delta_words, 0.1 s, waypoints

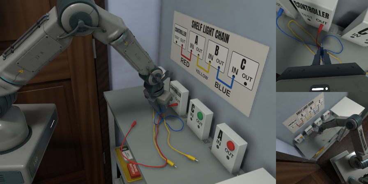R 110 565 843, 27 91 31, 74 0 -67, 10. Base. Camera 637, 0 49 87, 100 -1 0

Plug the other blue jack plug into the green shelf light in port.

R right 11 up 2 near 18 cw 6 close 10 B500500500
